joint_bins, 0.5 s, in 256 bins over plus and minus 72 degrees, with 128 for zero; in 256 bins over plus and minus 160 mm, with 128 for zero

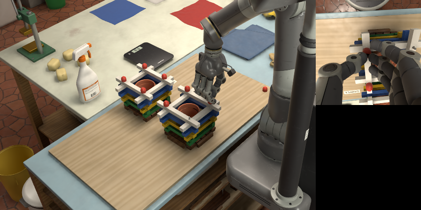R joints 90 4 76 131 -14 57 -114, 413 -77 209, 1 8 -100, 11 99 8, 1, tips 0 -14 176, 30 12 178, 0 10 179, -30 12 178. Torso joints 746. Base. Camera -416 905 1244, 58 -50 -64, -70 -71 -9

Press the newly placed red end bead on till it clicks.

124 132 125 129 123 125 134 0 128 135 125 128 124 127 128 124 126 128 124 127 128 128 128 128
